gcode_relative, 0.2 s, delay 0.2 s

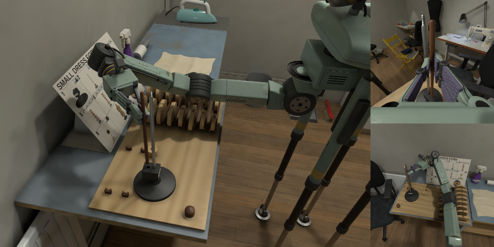R 732 308 287, -63 75 -21, 77 64 -1, 9. Base. Camera 590 875 756, 3 -76 -65, -100 -8 4

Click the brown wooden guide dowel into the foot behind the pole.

G91 G1 X0.0 Y0.0 Z0.0 A0.0 B0.0 C0.0 S0.3
